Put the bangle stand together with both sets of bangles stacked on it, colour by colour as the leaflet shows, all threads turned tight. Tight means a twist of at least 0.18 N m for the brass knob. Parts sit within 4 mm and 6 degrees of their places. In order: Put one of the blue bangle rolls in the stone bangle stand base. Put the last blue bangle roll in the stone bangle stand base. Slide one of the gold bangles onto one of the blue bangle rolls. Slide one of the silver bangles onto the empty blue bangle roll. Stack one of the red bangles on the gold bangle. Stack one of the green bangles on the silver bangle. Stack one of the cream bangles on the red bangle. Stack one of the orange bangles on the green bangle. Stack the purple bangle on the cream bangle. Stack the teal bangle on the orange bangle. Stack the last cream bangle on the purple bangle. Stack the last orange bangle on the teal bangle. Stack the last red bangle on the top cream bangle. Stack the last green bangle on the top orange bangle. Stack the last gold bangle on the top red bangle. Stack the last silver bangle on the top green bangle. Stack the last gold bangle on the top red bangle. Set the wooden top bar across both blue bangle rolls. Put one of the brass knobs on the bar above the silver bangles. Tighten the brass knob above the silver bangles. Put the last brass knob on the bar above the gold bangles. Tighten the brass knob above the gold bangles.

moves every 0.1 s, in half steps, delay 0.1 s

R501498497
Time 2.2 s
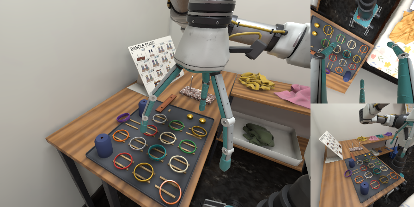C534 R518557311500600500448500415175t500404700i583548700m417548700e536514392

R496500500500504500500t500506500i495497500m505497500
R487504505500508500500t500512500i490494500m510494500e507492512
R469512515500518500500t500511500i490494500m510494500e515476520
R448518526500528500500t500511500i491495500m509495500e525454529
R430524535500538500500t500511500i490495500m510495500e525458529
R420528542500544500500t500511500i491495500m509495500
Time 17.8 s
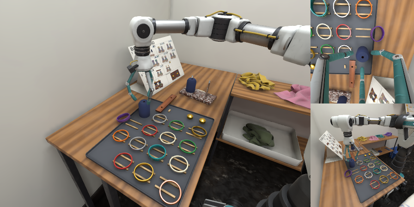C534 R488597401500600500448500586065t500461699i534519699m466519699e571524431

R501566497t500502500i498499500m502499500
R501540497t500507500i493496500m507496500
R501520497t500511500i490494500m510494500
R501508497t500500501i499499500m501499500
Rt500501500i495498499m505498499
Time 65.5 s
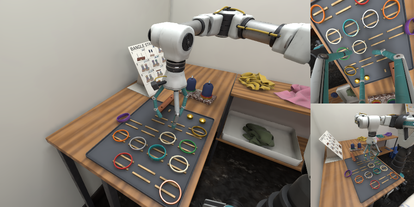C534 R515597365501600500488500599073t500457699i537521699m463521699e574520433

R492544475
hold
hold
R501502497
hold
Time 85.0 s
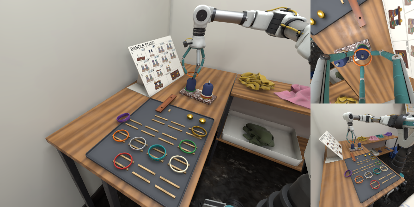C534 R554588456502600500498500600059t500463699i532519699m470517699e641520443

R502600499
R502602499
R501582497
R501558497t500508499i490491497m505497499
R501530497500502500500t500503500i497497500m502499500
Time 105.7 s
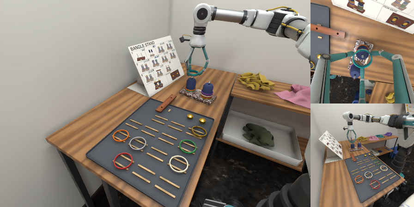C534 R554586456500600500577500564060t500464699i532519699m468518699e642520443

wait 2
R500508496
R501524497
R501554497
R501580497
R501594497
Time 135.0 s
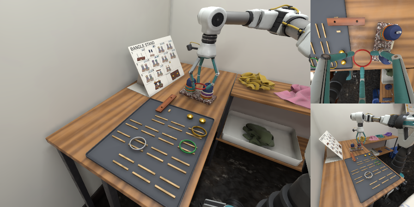C534 R558587422499600499590501544060t500465699i532518699m468518699e642518442

R590490591
R573494572
R554496551
R530496526
hold
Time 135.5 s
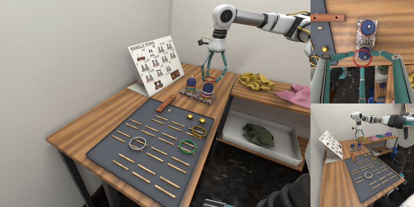C534 R573586438499600500590501544060t500465699i532518699m468518699e661524437

hold
hold
R499496498
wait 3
R501508497
R501520497
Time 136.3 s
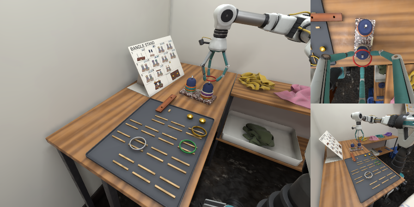C534 R574586439500600500590500544060t500465699i532518699m468518699e662524436

R501544497
R501564497
R501576497
R501574497
R501558497
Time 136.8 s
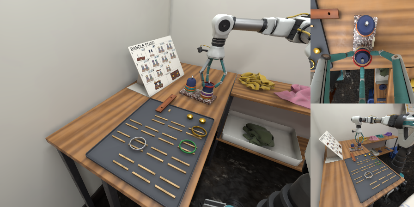C534 R574597439500600500590500544060t500465699i532518699m468518699e662525436

R501540497t500506499i489495498m510495498
R501520497500502500500t500502500i496498500m503498500
Rt500499500i501500500m499500500
Rt500499500i501501500m499501500
Rt500498500i501501500m499501500
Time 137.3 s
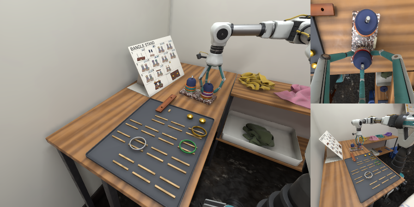C534 R574603439500600500590500544062t500463699i533519700m467519699e662526436

Rt500498500i502501500m498501500
Rt500495500i504502500m496502500
hold
Rt500497500
R501490497i501501500
R501476497
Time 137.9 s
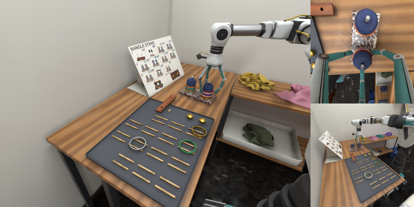C534 R574604439500600500590500543072t500458699i537521700m463521699e662526436

R498448496t500499501
R497414493
R490402476501506502500
R479412450500512500500
R464442419500522500500
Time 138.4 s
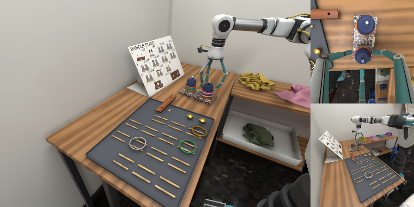C534 R574593439500600500590500543074t500457700i537522699m463521699e662525436

R450470395499528498500
R441492377500532500500
R439504367500532500500e410478529
R437510364500532500500e401474528
R439512363500532500500
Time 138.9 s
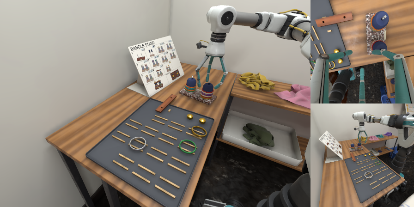C534 R564587419500600500597500526074t500457700i537522699m463521699e650522441

R439514363498534501500
R439516363498534501500
R439516363498534501500
R437516364498534501500e345480493
R437516364498534501500e341482482
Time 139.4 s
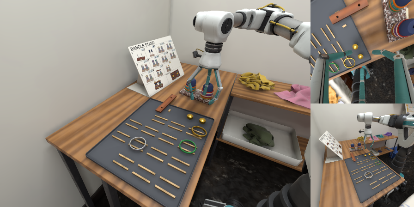C534 R552590393500600500600500503074t500457700i537522699m463521699e622516445

R439516363498534501500e341484471
R439516363500534500500e338486459
R439516363501534502500
R443526372501532502500
R450546389499528503500
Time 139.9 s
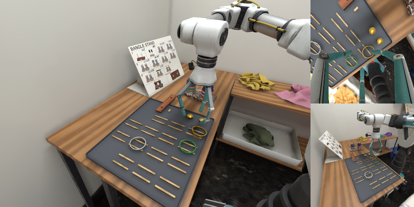C534 R539593366501600501598499480074t500457700i537522699m463521699e587512438

R464558418498522501500
R479558450
R492544475
hold
R500510496
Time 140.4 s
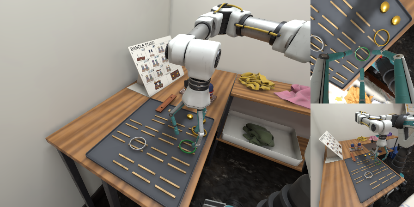C534 R532603350501600500594500467074t500457700i537522699m463521699e568517429

hold
hold
hold
R501506497500502500500
R501518497500506500500
R501538497500508500500e502516504
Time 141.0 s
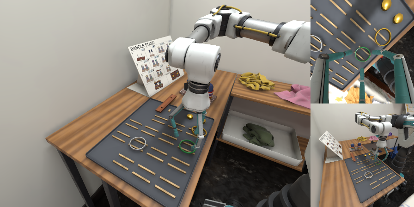C534 R532605350500600500594500466074t500457700i537522699m463521699e568518429

R501552497500508500500
R501552497500506500500
R501542497t500503500i498499500m503499500
R501528497t500509500i493496500m507496500
R501516497t500512500i490494500m510494500
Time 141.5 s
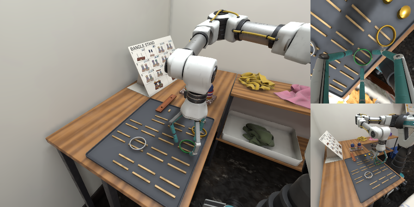C534 R532614350500600500593500462072t500457700i537521699m463521699e567522428

Rt500503499i496498499m504498499
Rt500505498i492495498m508496498
Rt500510497i486492497m514493497
hold
Rm513492497
hold
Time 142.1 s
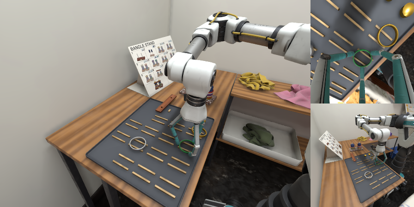C534 R532616350500600500592500462060t500465699i532518699m468518699e567523428

R501492497i486493497
R502480499
R503458512
R507436532
R515428563
R522438595m514493498
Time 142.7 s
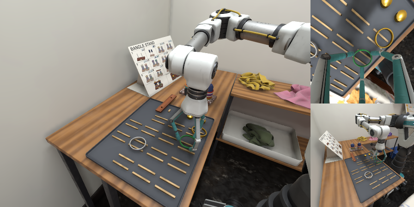C534 R532610353500600500592500462059t500465699i532519699m468518699e570521430

R527452617
R529460629e641486554
R528464631e645490548
R528466631e641494537
R528466631e637498528
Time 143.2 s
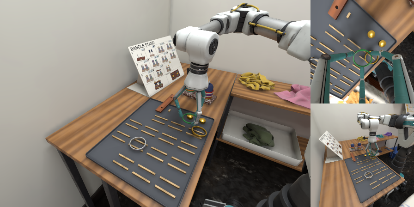C534 R537600377500600499592500462060t500465699i532519699m468518699e594516441

R529466633
R529466633
R529466633
R529466633
R529466633
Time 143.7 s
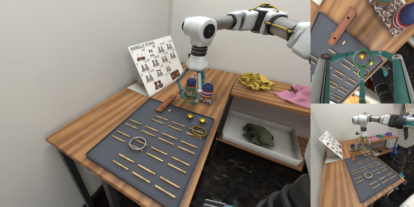C534 R543594404500600499592500462060t500465699i532519699m468518699e619517445

R531466632
R531468632t500508499m515493497e570502492
R529470633
R529472633
R528478631
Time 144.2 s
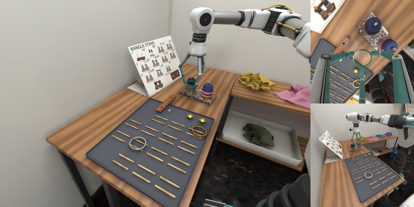C534 R548588431500600499592500462060t500465699i532519699m468518699e635518444

R529484627
R525488609
R519492583
R513494551
R506496526
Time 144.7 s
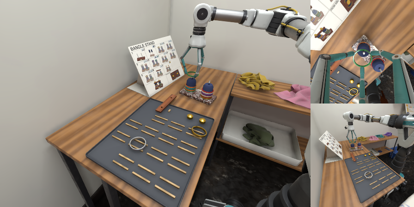C534 R553586454500600499592500462060t500465699i532519699m468518699e641519443

hold
hold
hold
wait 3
R500508496
R500520496
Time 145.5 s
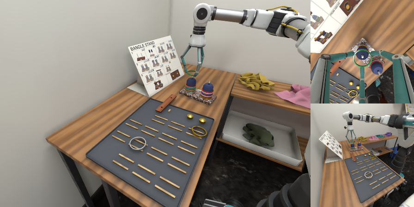C534 R554586456500600500592500462060t500465699i532519699m468518699e641519443

R500544496
R501564497
R503576497e506514500
R503576497e500512500
R501558497
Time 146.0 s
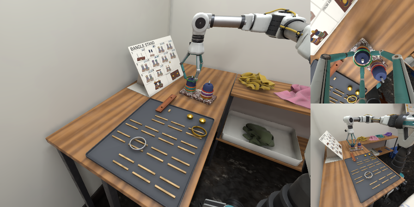C534 R554597456500600500592500462060t500465699i532519699m468518699e642521443

R500540496t500506499i489495498m511495497
R498522496501502502500t500502500i496498500m504498500
Rt500499500i501500500m499500500
R501500497t500499500i501501500m499501500
Rt500498500i501501500m498501500
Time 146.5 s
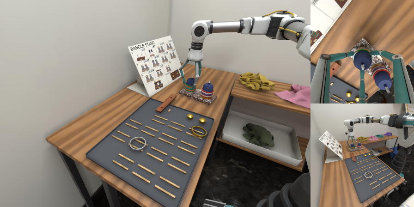C534 R554604456500600500592500461062t500463699i534519699m467519699e642522443

Rt500498500i502501500m498501500
Rt500495500i504502500m496502500
Rt500495500i503502500
hold
R501490497
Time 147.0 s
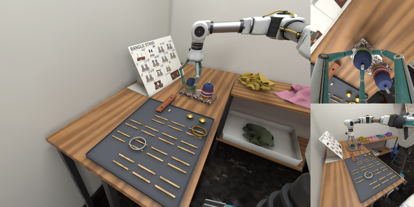C534 R554604456500600500592500461072t500458699i537521699m463521699e642523443

R501476497
R500448496
R500416494
R499402477t500502500i497498500m503498500
R498410449t500507500i491495499m509495499
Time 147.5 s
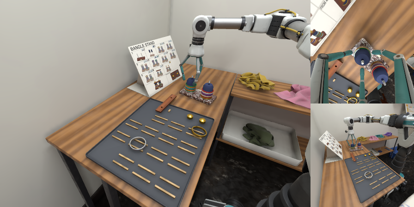C534 R554595456499600500592501461073t500457699i537522699m463521699e642522442

R497440415501500502500t500502500i498498500m503499500
R494470386t500498501i503502501m497502501
R493492364499498503500i505503501m495503501
R491506354497498503500t500498500e494496502
R493512352497498503500e486496504
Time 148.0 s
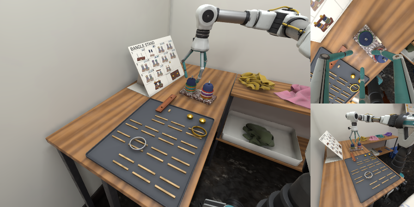C534 R553586437498600501592502461070t500458700i536521700m464521700e643520442

R493514352498498505500e480492504
R493516352
R493516352498498505500
R494518351
R493518352498498505500
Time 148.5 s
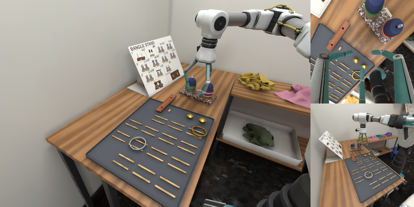C534 R551590408495600500593505463071t500458699i536521700m464521700e636518443

R493518352e414486506
R493518352498498505500e398482499
R495530362
R496548380
R498560412499498503500
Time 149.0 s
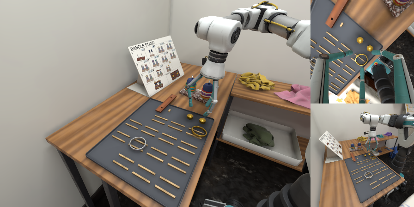C534 R549595379492600500593507464071t500458699i536521700m464521700e616514444

R499560446
R500544474
R502526488498500501500
hold
R501502497
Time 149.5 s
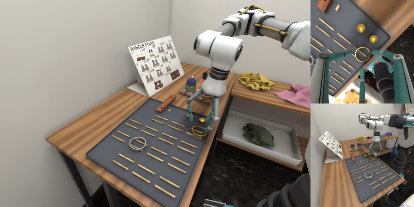C534 R549604371491600499593508464071t500458699i536521700m464521700e604518443

hold
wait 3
R499506498
R498518496
R497538497
R497552497
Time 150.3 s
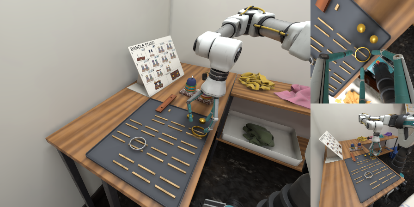C534 R548606371491600499593508464071t500458699i536521700m464521700e604519443

R497552497498500501500e500524500
R497540497t500503500i497498500m503498500
R498526496t500508500i493496500m508496500
R498514496501500502500t500501500i498499499m502499499
Rt500504499i493496498m507496498
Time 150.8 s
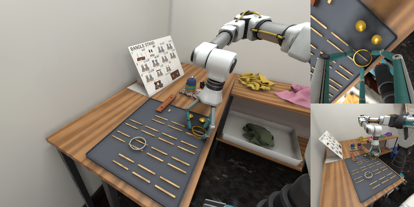C534 R548615370491600498593507464063t500462699i533519700m467519700e602523443

Rt500508498i488493497m511493497
Rt500511498i485492497m514492498
R500502500i486493498
Rt500509499
hold
R500494500
R500482500
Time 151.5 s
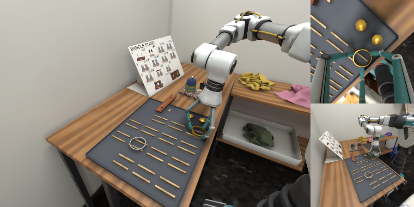C534 R548615370491600498593508464059t500464699i532518699m469518698e602523443

R504458509
R511432528i492495499m514492497
R523418555501500497500
R535424585i490496498m513491497
R542436606500500496500
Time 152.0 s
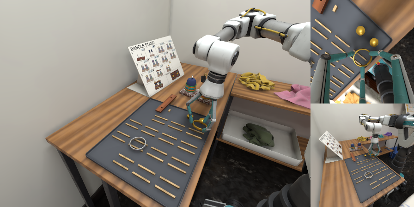C534 R549607374491600499593508464056t500465699i530516699m470519699e609520444

R547446619500500496500
R549448623502500495500e645504485
R549450623502500495500m512490497e634506479
R547450623502500495500
R549452623501500493500
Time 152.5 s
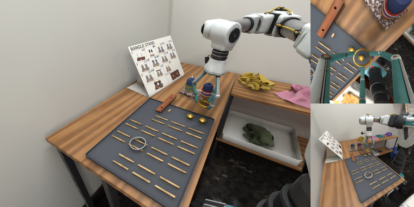C534 R558596398494600499593505464056t500465699i529516699m470518699e638519443

R549456623
R549460625501500493500
R549468625
R546476622502500495500
R541484604502500495500
